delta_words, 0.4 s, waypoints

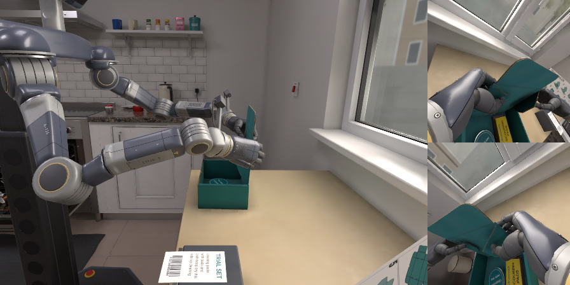R 102 221 746, 14 36 92, 96 17 -21, 31, tips 15 24 124, 25 69 125, 4 71 125, -13 74 122, -29 65 109. L 119 222 893, -9 33 -94, -99 -10 6, 4, tips 16 -36 123, 21 -54 126, 4 -56 122, -12 -58 120, -27 -62 109. Base. Camera 1231, 0 26 97, 100 -1 0

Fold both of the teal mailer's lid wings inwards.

R left 4 away 1 tipaway 0 open 65t500467501i496529502m500532500r501529499l502534496 L left 1 down 5 near 2 tipaway 0 close 4t503471486i498527485m500504498r500500500l500500500 B500500500
